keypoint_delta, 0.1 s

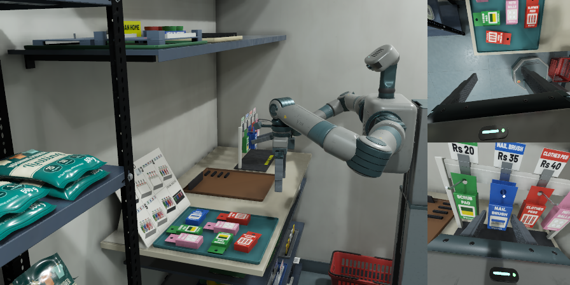R 236 649 2417, -90 33 30, 32 0 95, 72. L 225 520 1381, 0 100 0, 24 0 97, 128. Base. Camera 788, 0 26 96, 100 2 0

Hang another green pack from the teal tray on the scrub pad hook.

R522499493499501499499501499 L500500500500500500500500500 B500500500
